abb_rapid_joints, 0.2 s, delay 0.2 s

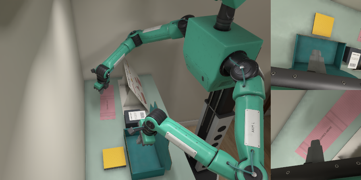R joints 53 45 -72 87 -127 83 92, 620 -338 152, 9 -20 -98, -76 -64 6, 0. L joints 47 54 -58 119 -117 78 52, 530 218 282, 24 -24 -94, -10 -97 22, 0. Torso joints 895. Base. Camera 743 778 1114, -24 -72 -65, -95 30 2
T_ROB_R: MoveAbsJ [53.2,44.9,-72.3,87.4,-127.2,83.4,92.0], vmax, fine, tool0;
T_ROB_R: g_MoveTo 0.0;
T_ROB_L: MoveAbsJ [46.5,54.2,-57.7,119.1,-117.1,77.5,52.5], vmax, fine, tool0;
T_ROB_L: g_MoveTo 0.0;
Set_torso [895.3];
Set_base [0.0,0.0,0.0];

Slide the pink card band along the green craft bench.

T_ROB_R: MoveAbsJ [50.8,43.1,-73.1,82.5,-129.1,78.7,90.5], vmax, fine, tool0;
T_ROB_L: MoveAbsJ [45.0,53.7,-58.5,118.2,-118.9,75.9,52.2], vmax, fine, tool0;
Set_base [0.0,-0.1,0.0];
